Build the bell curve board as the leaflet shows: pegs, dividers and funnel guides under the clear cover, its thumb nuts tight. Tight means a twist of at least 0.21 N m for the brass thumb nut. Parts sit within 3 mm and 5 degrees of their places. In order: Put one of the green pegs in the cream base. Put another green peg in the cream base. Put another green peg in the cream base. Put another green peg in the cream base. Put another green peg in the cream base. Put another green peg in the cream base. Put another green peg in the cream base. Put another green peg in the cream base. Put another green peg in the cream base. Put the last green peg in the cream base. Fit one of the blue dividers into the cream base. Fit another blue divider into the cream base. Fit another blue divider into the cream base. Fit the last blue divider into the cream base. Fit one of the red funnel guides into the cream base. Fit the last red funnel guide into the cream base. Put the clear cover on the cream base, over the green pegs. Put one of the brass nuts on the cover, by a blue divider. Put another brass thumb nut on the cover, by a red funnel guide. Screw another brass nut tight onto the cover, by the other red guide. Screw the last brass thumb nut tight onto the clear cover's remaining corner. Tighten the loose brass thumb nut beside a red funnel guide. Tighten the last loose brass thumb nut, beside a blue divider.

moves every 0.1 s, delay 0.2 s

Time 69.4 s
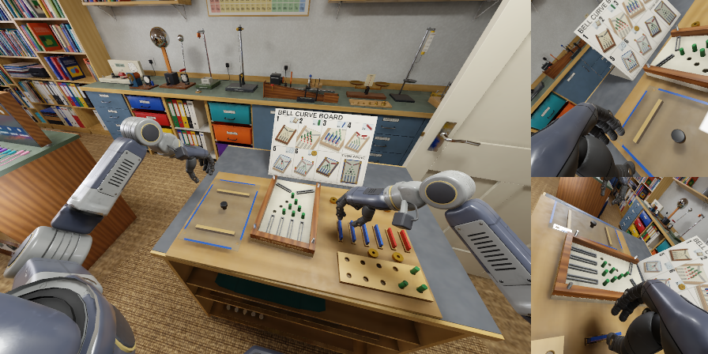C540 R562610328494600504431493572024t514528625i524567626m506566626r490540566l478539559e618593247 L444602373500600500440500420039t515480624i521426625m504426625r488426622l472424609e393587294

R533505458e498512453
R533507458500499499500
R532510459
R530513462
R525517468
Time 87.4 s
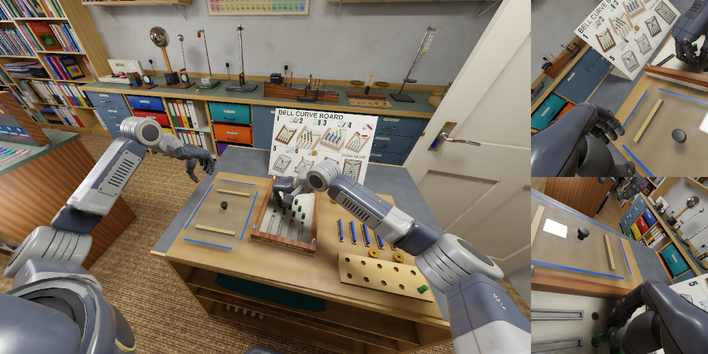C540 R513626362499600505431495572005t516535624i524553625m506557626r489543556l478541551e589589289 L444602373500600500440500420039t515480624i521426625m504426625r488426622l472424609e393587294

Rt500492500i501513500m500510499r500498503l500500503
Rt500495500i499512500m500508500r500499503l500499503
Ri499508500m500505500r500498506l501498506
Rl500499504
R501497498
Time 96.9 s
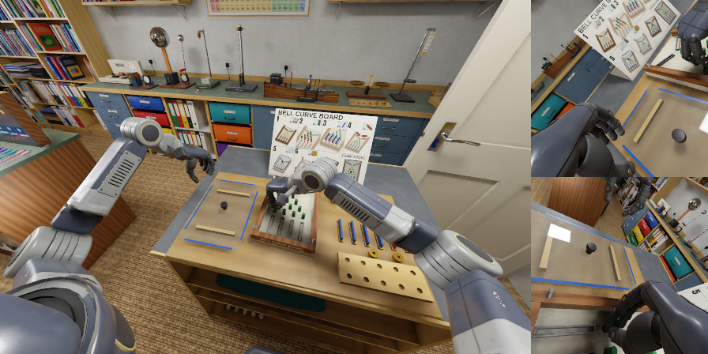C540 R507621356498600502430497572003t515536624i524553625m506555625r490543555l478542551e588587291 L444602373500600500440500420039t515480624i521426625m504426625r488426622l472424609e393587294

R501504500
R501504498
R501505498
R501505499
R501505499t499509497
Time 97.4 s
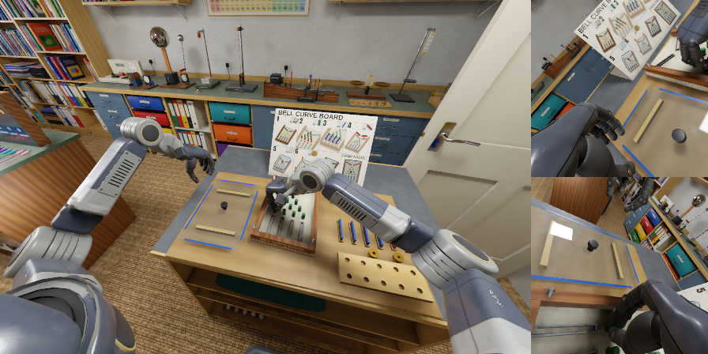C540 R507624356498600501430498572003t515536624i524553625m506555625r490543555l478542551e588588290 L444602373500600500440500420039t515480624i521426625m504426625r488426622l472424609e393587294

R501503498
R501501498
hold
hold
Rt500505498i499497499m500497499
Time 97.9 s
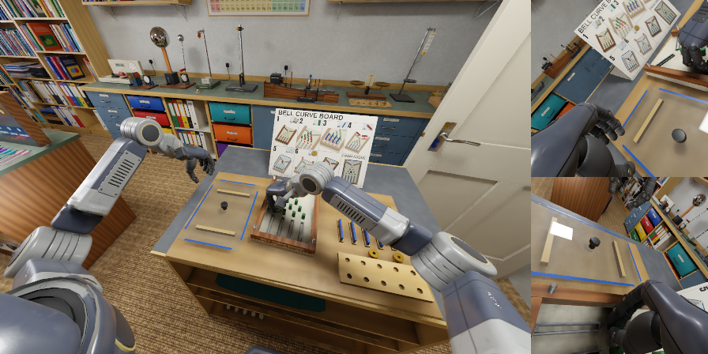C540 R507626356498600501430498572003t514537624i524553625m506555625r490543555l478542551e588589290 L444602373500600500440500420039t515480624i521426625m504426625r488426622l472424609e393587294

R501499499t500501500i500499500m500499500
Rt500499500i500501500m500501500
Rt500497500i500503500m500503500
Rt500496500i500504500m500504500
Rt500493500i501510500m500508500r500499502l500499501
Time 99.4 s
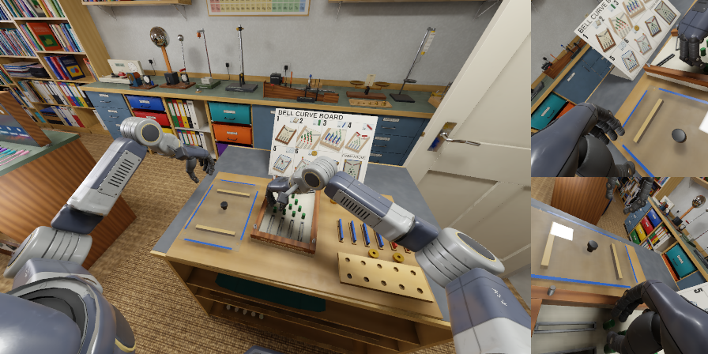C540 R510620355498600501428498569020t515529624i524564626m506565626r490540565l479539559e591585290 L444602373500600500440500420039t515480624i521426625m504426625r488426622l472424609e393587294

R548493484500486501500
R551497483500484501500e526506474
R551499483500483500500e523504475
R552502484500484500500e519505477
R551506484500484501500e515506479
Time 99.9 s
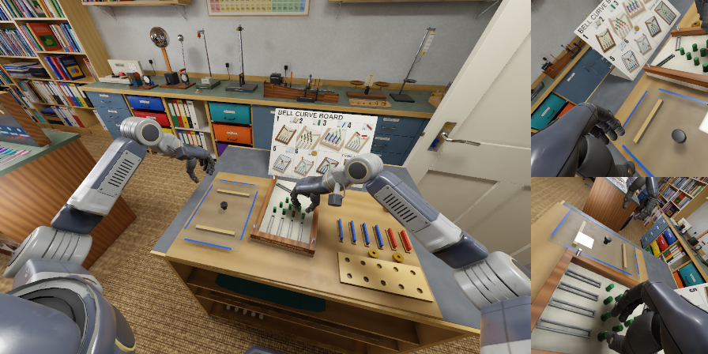C540 R534617348497600502412497548020t515529624i524564626m506565626r490540566l479539559e604588277 L444602373500600500440500420039t515480624i521426625m504426625r488426622l472424609e393587294

R549509484499484501500e512505481
R544512486499486500500
R535515489500489500500
R524517491500493500500
R512516495
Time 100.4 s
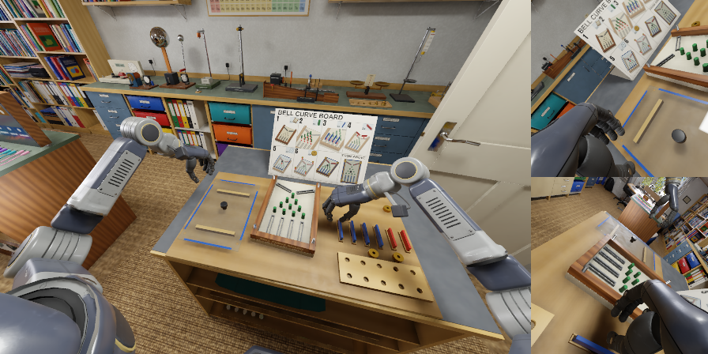C540 R558622341495600501403495523020t515529624i524564626m506565626r490540566l479539559e610592267 L444602373500600500440500420039t515480624i521426625m504426625r488426622l472424609e393587294

R504511498499499499500
R501505499
hold
hold
hold
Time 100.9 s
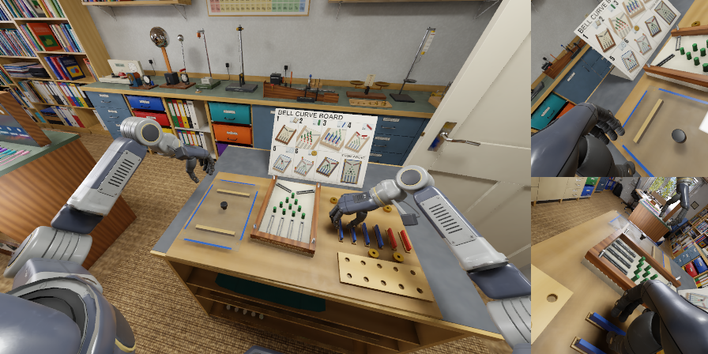C540 R562627339496600500402496520020t515529624i524564626m506565626r490540566l479539559e610594265 L444602373500600500440500420039t515480624i521426625m504426625r488426622l472424609e393587294

hold
hold
R499499499
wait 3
R500504500t500504500i500494500m500494500
R499508500
R499509499i500494500m500494500
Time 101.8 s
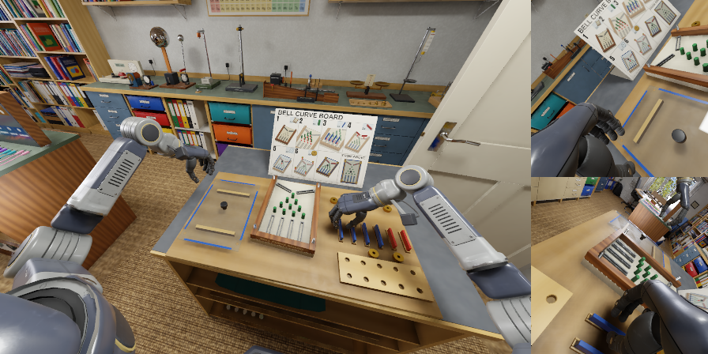C540 R562627340496600500402496520020t515529624i524564626m506565626r490540566l479539559e610594265 L444602373500600500440500420039t515480624i521426625m504426625r488426622l472424609e393587294

R500508499t500504500i500494499m500494499
R500505499i500494500m500494500
R500502499t500504500i500495500m500495500
Rt500502500i500495500m500495500
Rt500506498i499498498m500498498
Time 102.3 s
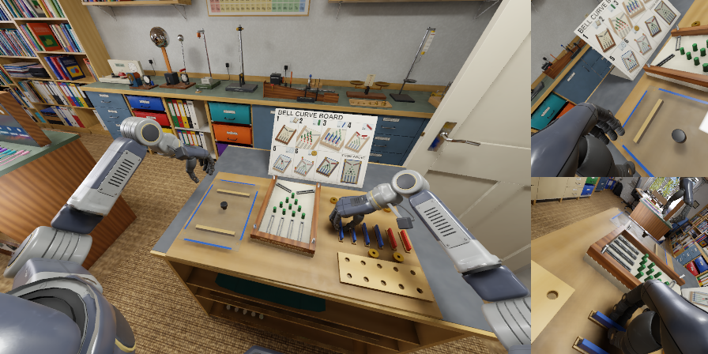C540 R561631340496600500402496520004t515535624i524554626m506555626r490540566l479539559e609596265 L444602373500600500440500420039t515480624i521426625m504426625r488426622l472424609e393587294

Rt501512496i498495497m500496497r500500497l500501498
R501499499t502518493i498494496m499494495l501500497
R500492499t502516494i498493497m499493496r500500497l501501497e503493501
R497483499i498492497m499492496r500500497l501501498
R487476499i498491497r500500497l500500498
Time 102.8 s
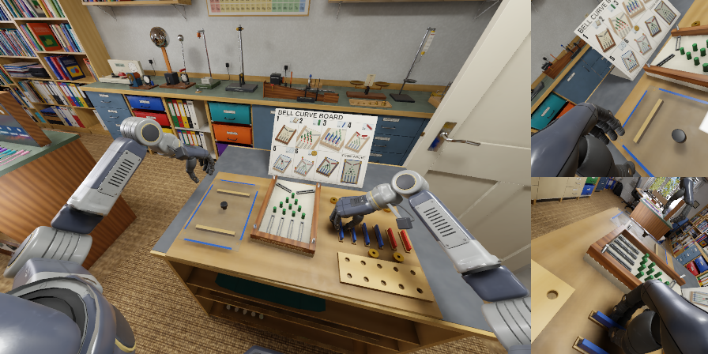C540 R561631340496600500402496520001t515537624i524554625m506554625r490540563l479539557e609595265 L444602373500600500440500420039t515480624i521426625m504426625r488426622l472424609e393587294

R475472499501501500500r500500497l500500498
R462475500r500500497l500500498
R454480501500502500500e490491520
R449487500r500501498l500501498e487492522
R447492500500502501500e484495522
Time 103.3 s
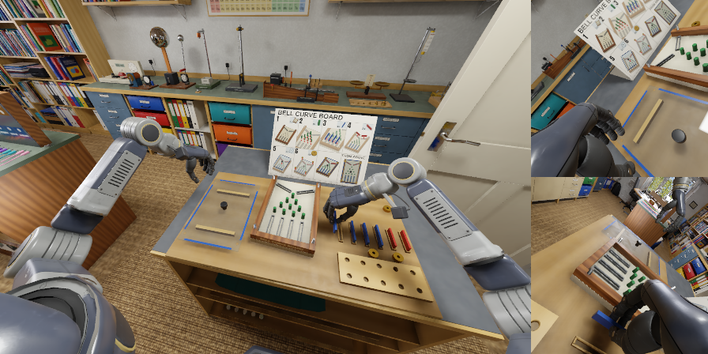C540 R548618340496600501402496522001t515537624i523554625m506553625r490540559l479540553e607590272 L444602373500600500440500420039t515480624i521426625m504426625r488426622l472424609e393587294

R447495500500502501500e481497522
R448498500500502500500t501515495r499501499l500501499e479497522
R448502500501502500500e477498522
R450506500501502501500e476499520
R458509500r500501499
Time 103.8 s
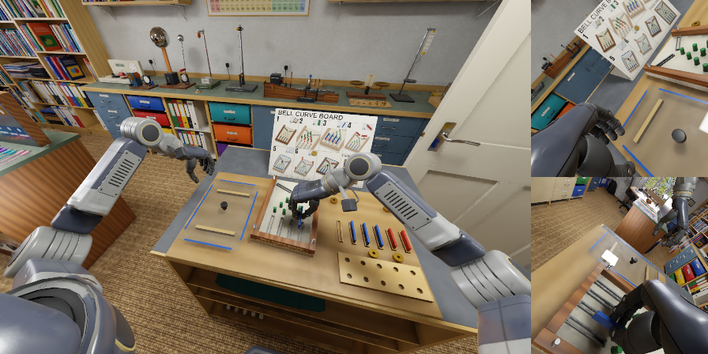C540 R520616341497600500403497525001t515537624i523553625m506553625r490542557l478541552e597587284 L444602373500600500440500420039t515480624i521426625m504426625r488426622l472424609e393587294

R469512500
R482513499501501500500
R493512499
R499507498
hold
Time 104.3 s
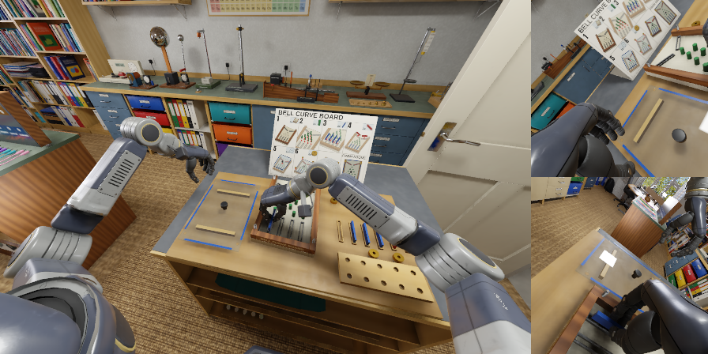C540 R502621341497600501404496527001t515537624i523553625m506553625r490543556l478541551e589589289 L444602373500600500440500420039t515480624i521426625m504426625r488426622l472424609e393587294

R501499499
hold
hold
R501499500502500500500
R502499500505500499500
R501501499505499499500
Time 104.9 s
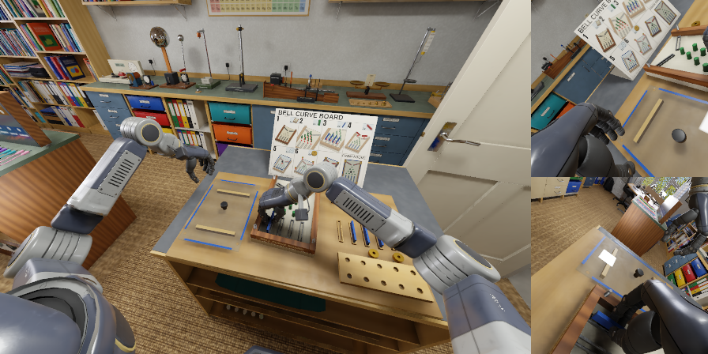C540 R502623341496600502404496527001t515537624i523553625m506553625r490543556l478541551e589590289 L444602373500600500440500420039t515480624i521426625m504426625r488426622l472424609e393587294

R500503498
R499503496501500500500
R499502495
R500501497498500501500
R501502499496500501500
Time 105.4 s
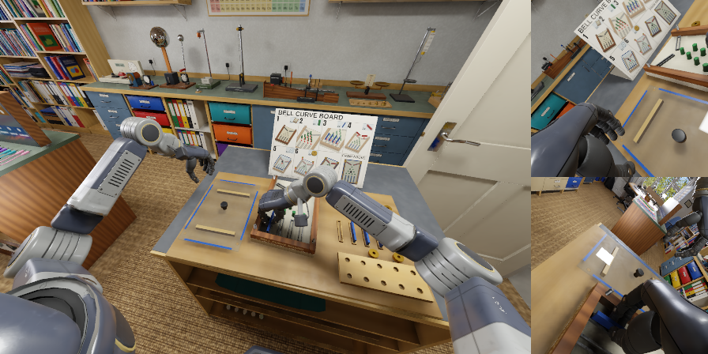C540 R502624341497600507404495526001t515537624i523553625m506553625r490543556l478541551e590591288 L444602373500600500440500420039t515480624i521426625m504426625r488426622l472424609e393587294

R501503500495500501500
R501503501496500501500
hold
hold
hold
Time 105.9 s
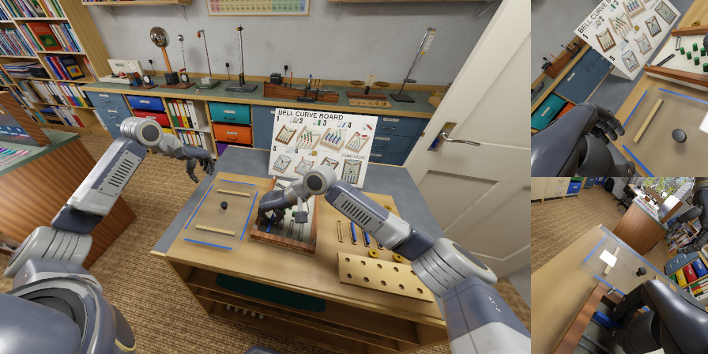C540 R502626341496600500404496527001t515537624i523553625m506553625r490543556l478541551e588591288 L444602373500600500440500420039t515480624i521426625m504426625r488426622l472424609e393587294

hold
hold
R502500499
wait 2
Rt501511496i499493497m500495497
Rt500504499i500498499m500498499
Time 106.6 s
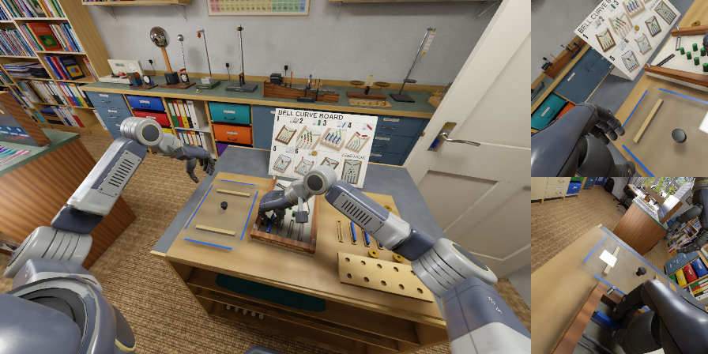C540 R502626341496600501404496527001t515537624i523553625m506553625r490543556l478541551e588592288 L444602373500600500440500420039t515480624i521426625m504426625r488426622l472424609e393587294

R501499499t500499500i500501500m500501500
Rt500498500i500502500m500502500
Rt500497500i500503500m500503500
Rt500496500i500504500m500504500
Rt500494500i500508500m500508500r500500503l500499501
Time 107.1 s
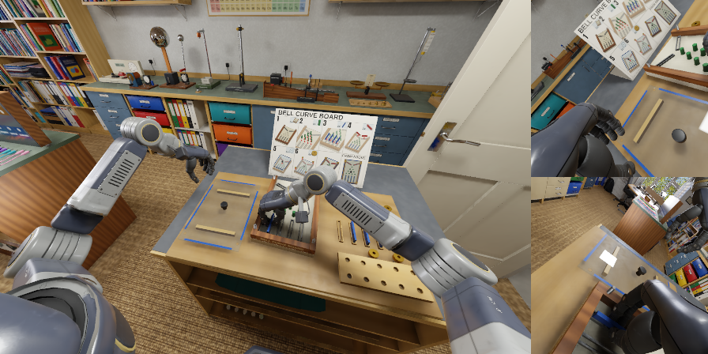C540 R502626341496600501404496527005t515535624i524555625m506556625r490543556l478541551e588592288 L444602373500600500440500420039t515480624i521426625m504426625r488426622l472424609e393587294

Rt500496500m500508500r500499504l501498505
Ri500505500m500509501r500498507l500499504
Rm500509502r500499504l500499503
R499498499m500509502r500501503l500500502
R499492499m500509503r500500502
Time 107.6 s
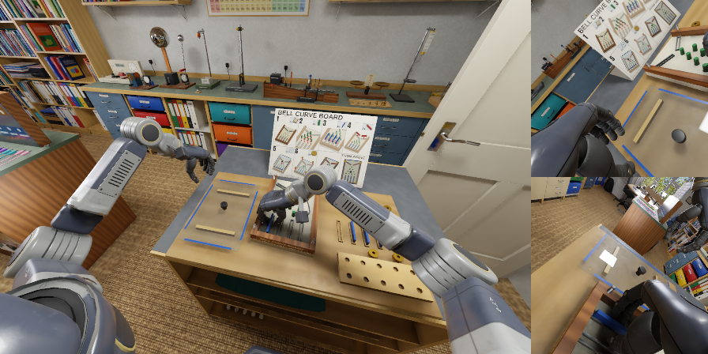C540 R502625341496600501404496527017t515530624i524564625m506560623r490541562l478540555e588591288 L444602373500600500440500420039t515480624i521426625m504426625r488426622l472424609e393587294

R502486498m501507502r500500502l501500502e503490503
R512482498m500501501
R524482497m500496499r500500502l500500502
R537485496500499500500r500499501
R548489496500498500500r500499501
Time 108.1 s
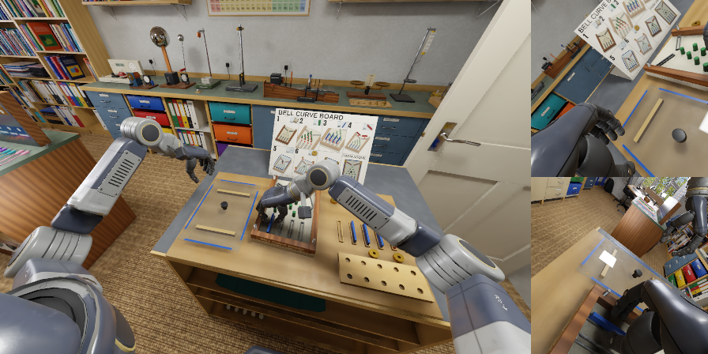C540 R506619341496600501404496527022t515530624i524564625m506569626r490541565l479539558e592588287 L444602373500600500440500420039t515480624i521426625m504426625r488426622l472424609e393587294

R553494496e525500479
R554497496500499500500m500499500e524500478
R554500496500498500500e520502478
R553502496e517502479
R553504497499499500500
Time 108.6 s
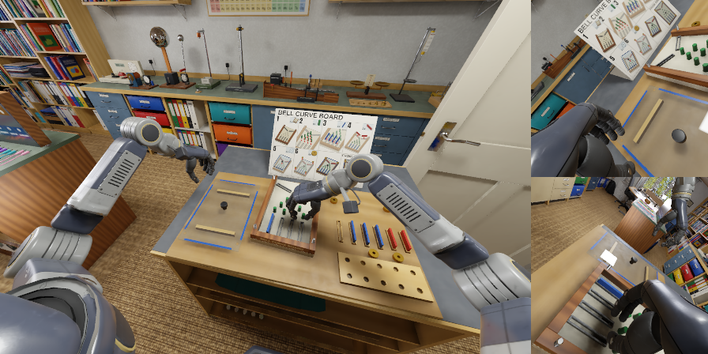C540 R532615340495600501403495524020t515530624i524564625m506565625r490540566l478540559e605589275 L444602373500600500440500420039t515480624i521426625m504426625r488426622l472424609e393587294

R553506497500499499500
R552508496500498499500
R549511496e510500485
R541514497e507500488
R531516498e503502492
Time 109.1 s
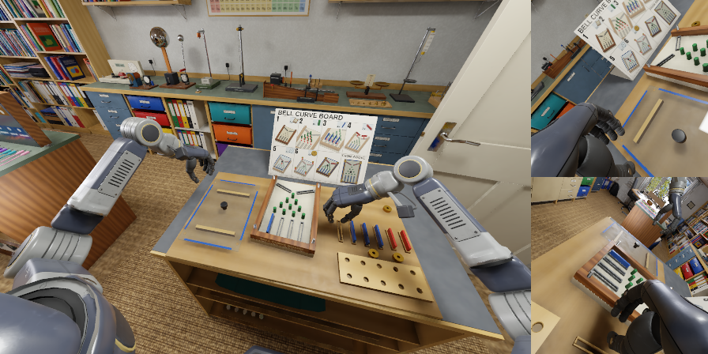C540 R560619338496600501402495522020t515529624i524564625m506564625r490540566l478540559e612591265 L444602373500600500440500420039t515480624i521426625m504426625r488426622l472424609e393587294

R518516498500499499500
R507514498
R501508499
hold
hold
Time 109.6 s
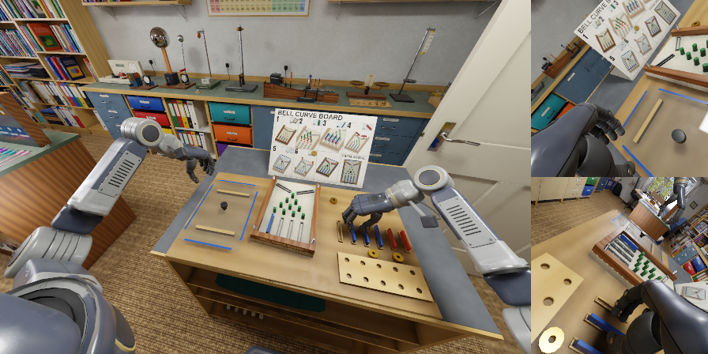C540 R572627338496600501402496521020t515529624i524564625m506564625r490540566l478540559e612593262 L444602373500600500440500420039t515480624i521426625m504426625r488426622l472424609e393587294

hold
hold
hold
R499499499
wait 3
R499504498t500504500i500495500m500495500
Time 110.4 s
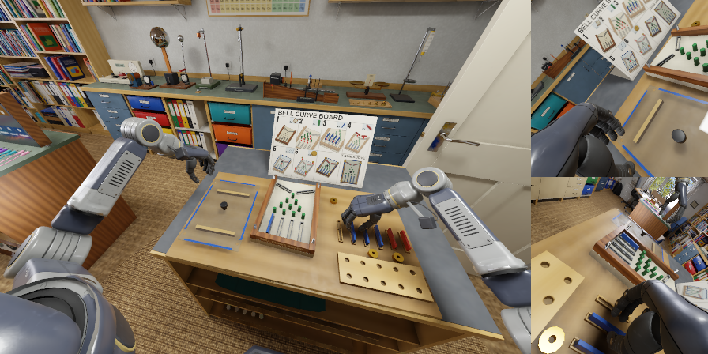C540 R571627338496600501402496521020t515529624i524564625m506564625r490540566l478540559e612593262 L444602373500600500440500420039t515480624i521426625m504426625r488426622l472424609e393587294

R499508497
R499509498i500495500m500495500
R500507499t500503500i500494500m500495500
R500505499t500503500i500495500m500495500
Rt500503500i500494500m500495500
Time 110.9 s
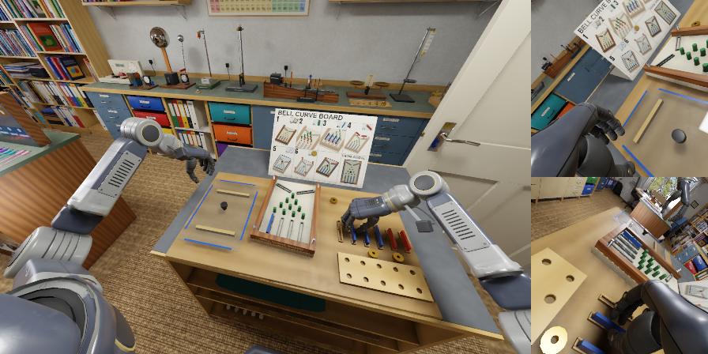C540 R571631338496600501402496521010t515534624i524558626m506558625r490540566l478540559e611595261 L444602373500600500440500420039t515480624i521426625m504426625r488426622l472424609e393587294

Rt500504500i500494500m500495500
Rt500499500i500498500m500499500
Rt501507498i499497498m500498498r500500499
R500499499t501513495i498494496m500495496r500500497l501500498
R500492499t502518493i498494496m499493496
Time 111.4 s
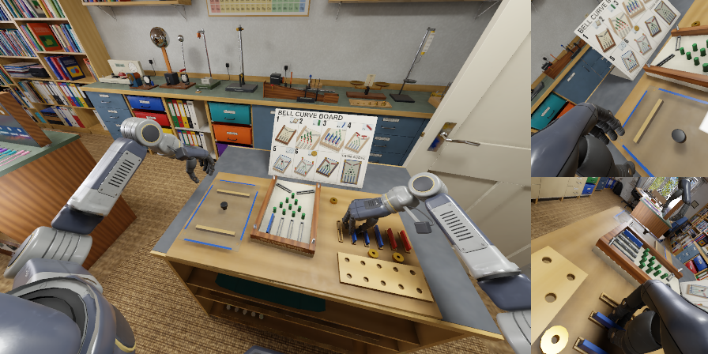C540 R571631338496600501402496521003t515534624i524552626m506554625r490540566l478540559e611595261 L444602373500600500440500420039t515480624i521426625m504426625r488426622l472424609e393587294

R497484499t502517494m499494497r500500497l501501497
R486478499i497491496m499492497r500500497
R473477499500501500500i497490496r500500497l500500498e500491510
R460479500r500500497l500500498e497491514
R451483500500501501500e492495517
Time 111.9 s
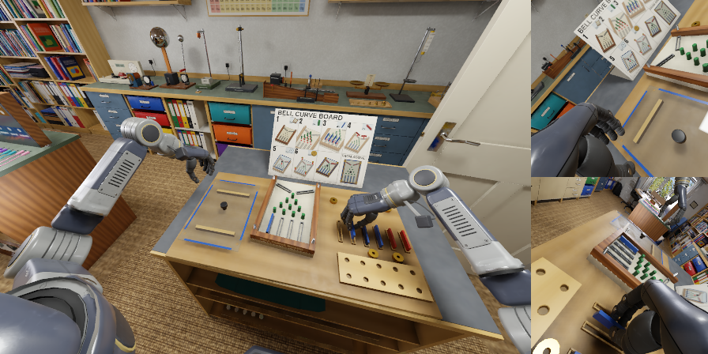C540 R565623338496600501402496521001t515537623i523554625m506553625r490540561l479540555e612592263 L444602373500600500440500420039t515480624i521426625m504426625r488426622l472424609e393587294

R447487501500502501500r500501497l500501498e489497519
R447491500500502500500e487498520
R447494500500502500500e484498522
R447497500r500501498l500501498e482499522
R448500500501502500500e481498522
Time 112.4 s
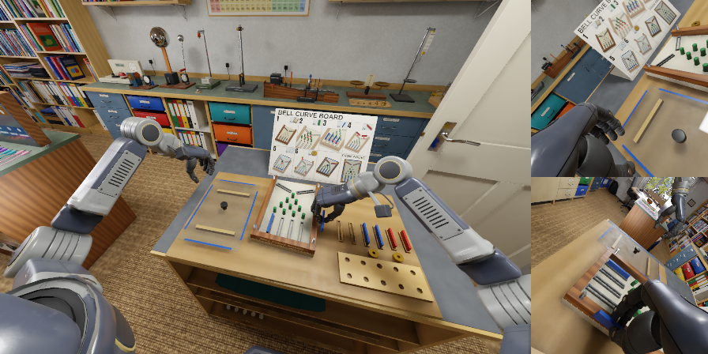C540 R537617338496600500403496524001t515537624i523554625m506553625r490541558l478541553e606590274 L444602373500600500440500420039t515480624i521426625m504426625r488426622l472424609e393587294

R450503500501502500500e480498521
R457506500t501516495r499502499
R467510500500501501500
R481512499
R493511499
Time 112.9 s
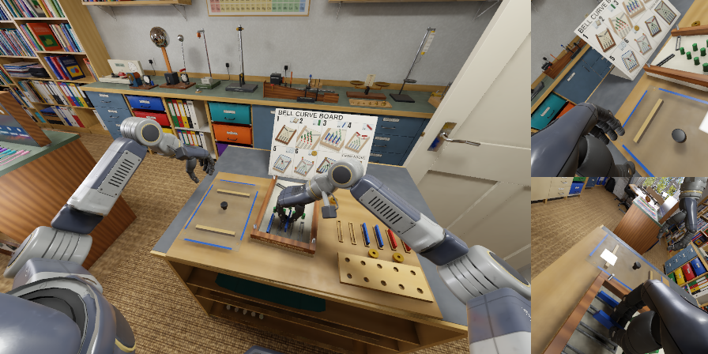C540 R512619339496600500404496527001t515537624i523554625m506553625r490543556l478542551e595590284 L444602373500600500440500420039t515480624i521426625m504426625r488426622l472424609e393587294

R499507498
R501502498501500500500
hold
hold
hold
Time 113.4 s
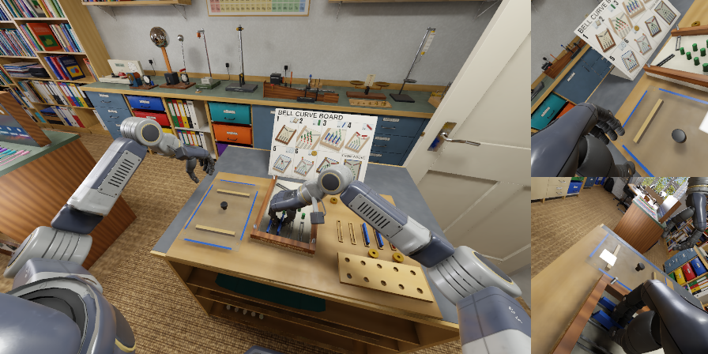C540 R510623339496600501404496527001t515537624i523554625m506553625r490543556l478542551e594591284 L444602373500600500440500420039t515480624i521426625m504426625r488426622l472424609e393587294

hold
R501500499
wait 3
R501499498503499499500
R501500498509496498500
R500501498511496497500
R499502498507498498500
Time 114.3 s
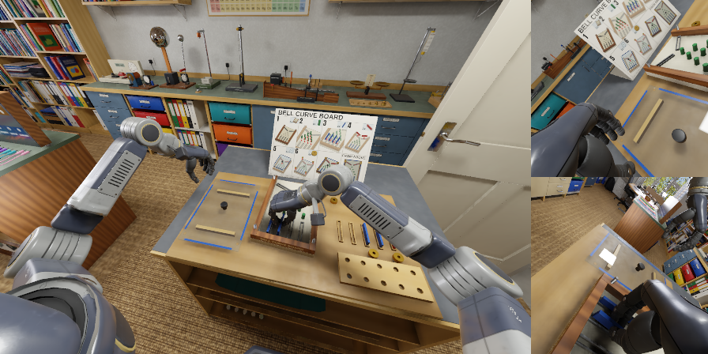C540 R510623339498600507403496524001t515537624i523554625m506553625r490543556l478542551e595592283 L444602373500600500440500420039t515480624i521426625m504426625r488426622l472424609e393587294

R500503497503499499500
R500502496
R500502496499500501500e501499500
R501502498496500501500
R501502500495500501500
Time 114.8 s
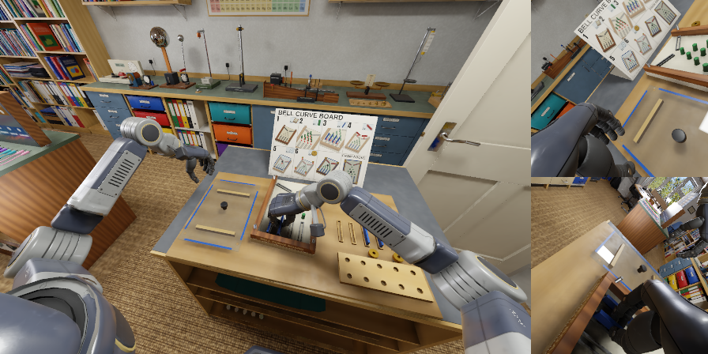C540 R510624338499599513403496522001t515537624i523554625m506553625r490543556l478542551e596592282 L444602373500600500440500420039t515480624i521426625m504426625r488426622l472424609e393587294

R501503500496500501500
R501503500498500501500
hold
hold
Rt500512496i499493498m500494497
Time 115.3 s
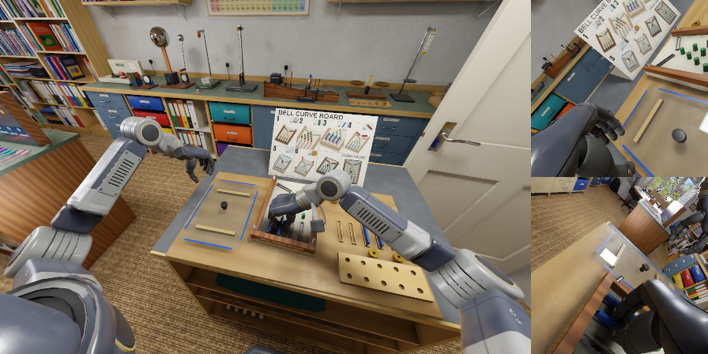C540 R510626338498600507403496522001t515538624i523554625m506553625r490543556l478542551e595593283 L444602373500600500440500420039t515480624i521426625m504426625r488426622l472424609e393587294

R501499499t500504499i500498499m500498499
Rt500499500i500501500m500501500
Rt500498500i500502500m500502500
Rt500497500i500503500m500503500
Rt500496500i500504500m500504500
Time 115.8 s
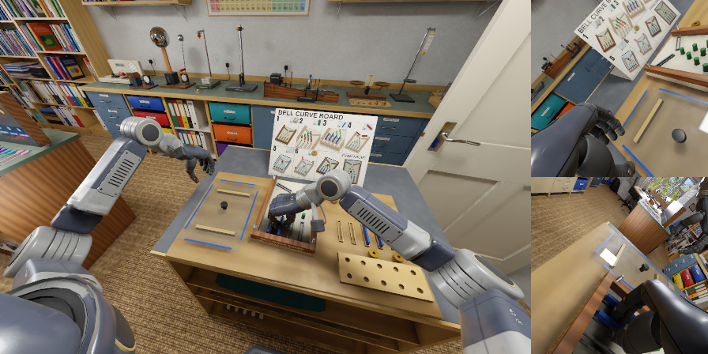C540 R510625338498600507403496522005t515536624i523556626m506555625r490543556l478542551e595592283 L444602373500600500440500420039t515480624i521426625m504426625r488426622l472424609e393587294

Rt500493500i500508500m500509500r500498504l501498503
Rt500496500r500499504l500499503
Rr500498507l501498505
Rm500505501r500500504l500499502
R500498499m500505501r500500503l500500502
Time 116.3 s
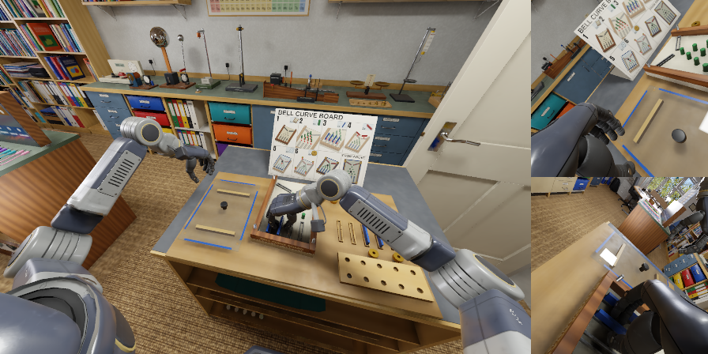C540 R510625339498600507403496522018t515530624i523564626m506561624r490541560l478540554e595592283 L444602373500600500440500420039t515480624i521426625m504426625r488426622l472424609e393587294

R500492499m501506501r500500502l500500502
R502485499r500500502
R512481498499500500500m500501500r500500502
R525481498m500498500l500500502
R539485497r500499501e519495486
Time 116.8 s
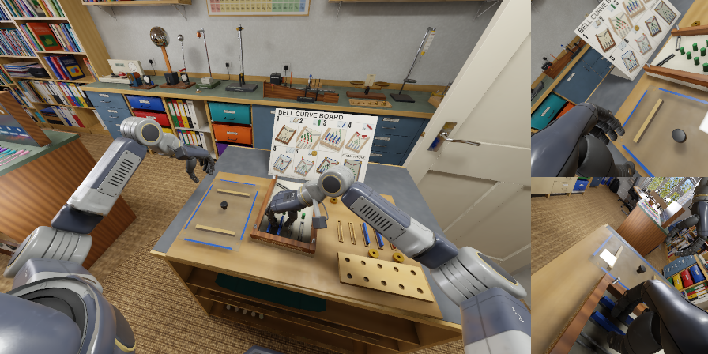C540 R512620338498600507403496522021t515530624i523564626m507567625r490541564l478540558e596590283 L444602373500600500440500420039t515480624i521426625m504426625r488426622l472424609e393587294

R549489497499499501500r500499501l501500501e522496481
R554494497l501499501e521499478
R554497497498500500500e518501478
R554499497498500500500e516501479
R555502497498499500500e514500481
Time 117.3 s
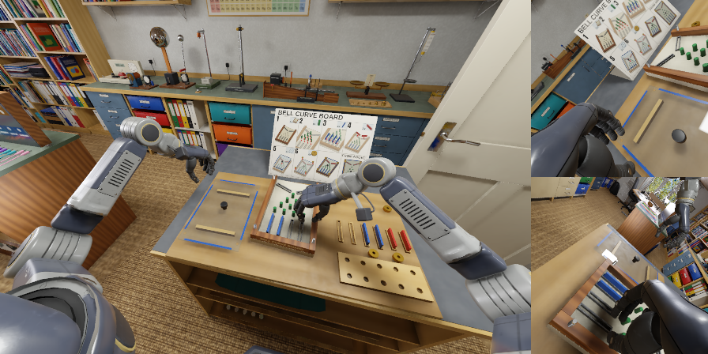C540 R537615337496600505403495522020t515530624i523564626m507565625r490540566l479539560e607590272 L444602373500600500440500420039t515480624i521426625m504426625r488426622l472424609e393587294

R555504497e512500482
R554505497498499500500e510499484
R552508497e508499487
R550511497e506499489
R542515497499500500500e504500492
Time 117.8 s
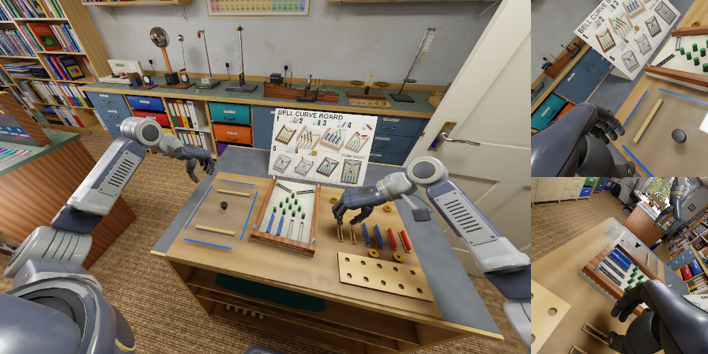C540 R567618336496600502402495521020t515530624i523564626m507565625r490540566l479539560e613590262 L444602373500600500440500420039t515480624i521426625m504426625r488426622l472424609e393587294

R531517498
R518516498499500499500
R507513499
R501508499
hold
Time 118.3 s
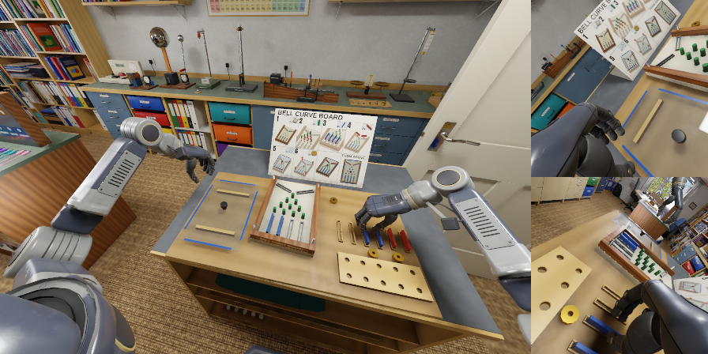C540 R581626336496600501402496521020t515530624i523564626m507565625r490540566l479539560e614592259 L444602373500600500440500420039t515480624i521426625m504426625r488426622l472424609e393587294

hold
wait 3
R499499499
hold
hold
hold
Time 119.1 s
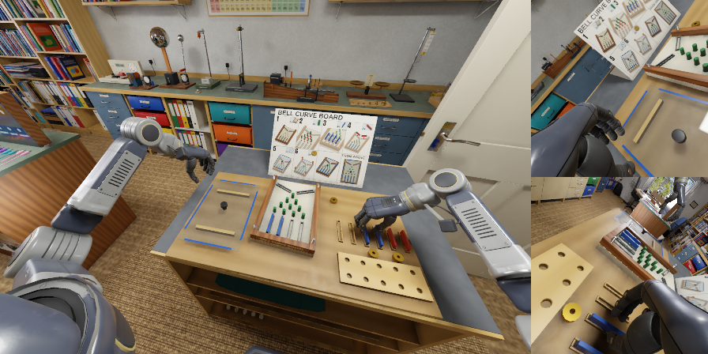C540 R581627336496600501402496521020t515530624i523564626m507565625r490540566l479539560e614592259 L444602373500600500440500420039t515480624i521426625m504426625r488426622l472424609e393587294

R500504499t500505500i500494500m500495500
R500509498
R500510498i500493499m500495500
R500508499t500504500i500493499m500495500
Rt500504500i500494500m500495500
R499501499t500504500i500495500m500495500
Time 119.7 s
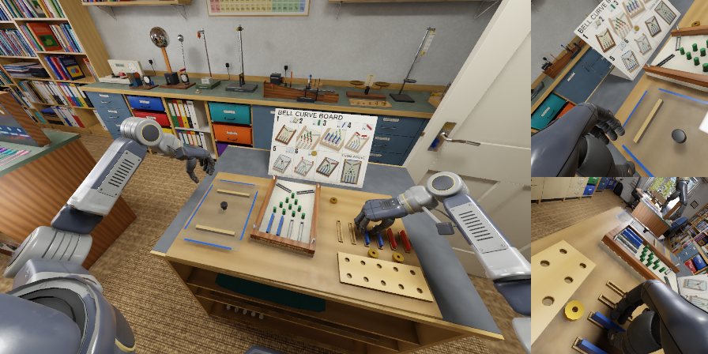C540 R581630335496600501402496521009t515534624i523557625m507559625r490540566l479539560e613594258 L444602373500600500440500420039t515480624i521426625m504426625r488426622l472424609e393587294

Rt500499500i500501500m500494500
Rt501504499i500497499m499498499
Rt501511496i499494497m499497497r500500498l500501498
R501499499t502518494i498491497m499495496r500500497l501500497
R499492499t502518493m500493496l501500497
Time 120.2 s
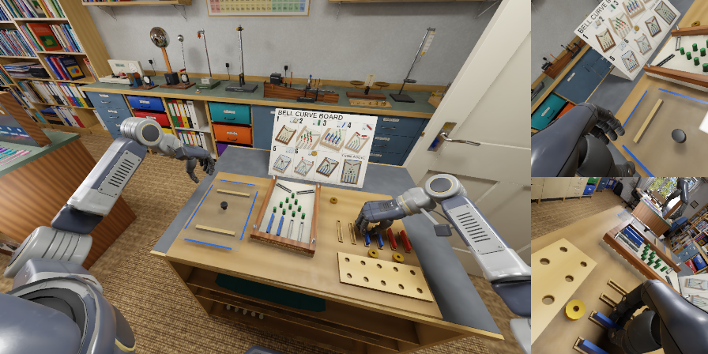C540 R581631336496600501402496521003t515536625i524554626m506554626r490540566l479539560e613594258 L444602373500600500440500420039t515480624i521426625m504426625r488426622l472424609e393587294

R496484499t502517494i498491497r500500497l501500497
R484480499500501500500t502516494r500500497e502492504
R471480499l500500498e500494506
R459482500500501500500r500500497l500500498e497496510
R451484500
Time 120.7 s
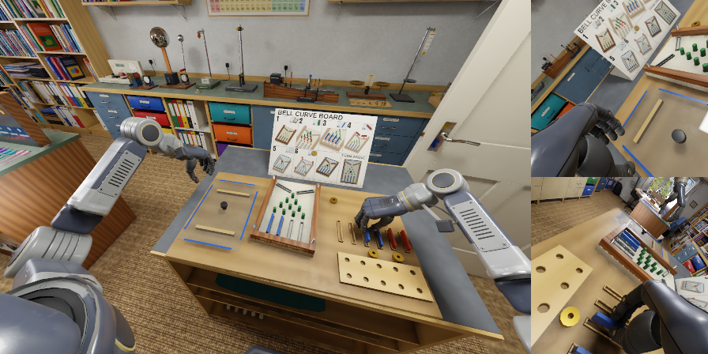C540 R576625336496600501402496522001t515538624i524553626m507554625r490540561l479539555e614592260 L444602373500600500440500420039t515480624i521426625m504426625r488426622l472424609e393587294

R447488500500502500500r500501497l500501498
R446491500
R446493500500502501500e489498519
R446495500501502501500i497491496r500501499l500501499e487496521
R447498500e484498522
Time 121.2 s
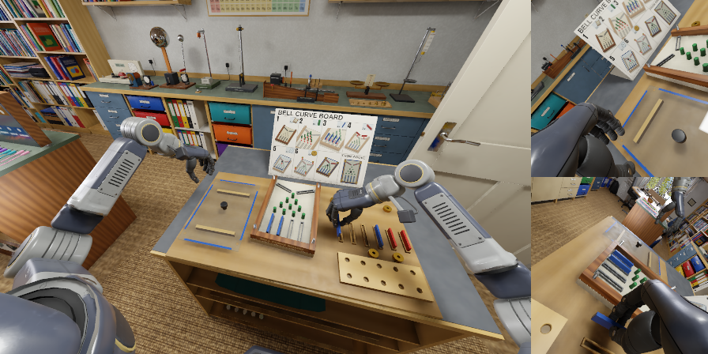C540 R549618336496600500403496524001t515538624i524553626m507554625r490541558l479540553e609591269 L444602373500600500440500420039t515480624i521426625m504426625r488426622l472424609e393587294

R449501499500501500500e482500522
R456505499500502500500r499501499l500501499e483501519
R465509499
R480511499
R492511499
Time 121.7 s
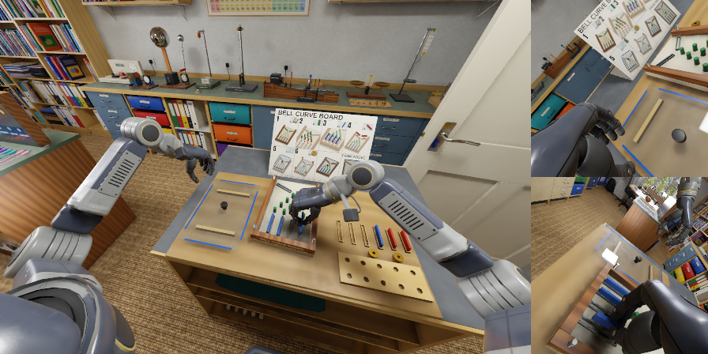C540 R522619336497600500404497527001t515538624i523553625m507554625r490542557l478542551e601590279 L444602373500600500440500420039t515480624i521426625m504426625r488426622l472424609e393587294

R498507499
hold
hold
hold
hold
